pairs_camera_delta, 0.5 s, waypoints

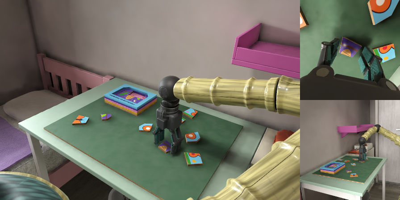R 66 164 902, -2 88 48, 75 33 -58, 68. Camera 619, 2 -87 -49

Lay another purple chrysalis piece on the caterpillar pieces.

position x=+0 y=+9 z=+5 rotation rx=+0.0 ry=+0.0 rz=+0.1
